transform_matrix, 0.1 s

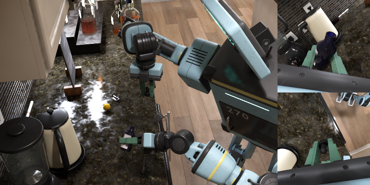R 341 -309 248, 1 -1 -100, -45 89 -1, 22. L 517 -266 156, 39 -89 -22, -70 -13 -70, 35. Camera 1148 447 1039, -58 -57 -58, -67 74 -7
right matrix: -0.893 -0.451 0.006 0.341 -0.451 0.893 -0.005 -0.309 -0.003 -0.007 -1.000 0.248; gripper: 0.022
left matrix: -0.600 -0.698 0.392 0.517 -0.429 -0.134 -0.893 -0.266 0.676 -0.704 -0.219 0.156; gripper: 0.035

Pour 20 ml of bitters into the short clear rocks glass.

right matrix: -0.893 -0.451 0.006 0.341 -0.451 0.893 -0.005 -0.309 -0.003 -0.007 -1.000 0.249; gripper: 0.013
left matrix: -0.694 -0.576 0.432 0.537 -0.452 -0.119 -0.884 -0.258 0.561 -0.809 -0.178 0.149; gripper: 0.030
